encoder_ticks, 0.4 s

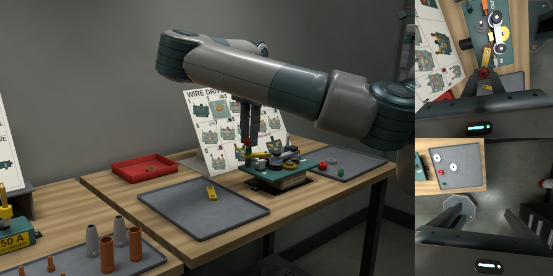R joints 124 63 -88 118 -60 110 -119, 433 -350 321, 0 0 -100, 0 -100 0, 128. L joints 109 46 -102 114 -78 86 163, 543 232 144, 0 0 -100, -99 -12 0, 30. Torso joints 629. Base. Camera -433 881 499, 85 -44 -29, -46 -89 1
3458,2766,1047,3395,1367,3300,694,128,3286,2574,882,3346,1165,3026,3903,30,629,0,0,2048

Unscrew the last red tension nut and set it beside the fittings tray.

3458,2767,1048,3395,1367,3301,694,128,3282,2573,885,3346,1163,3028,3868,41,629,0,0,2048
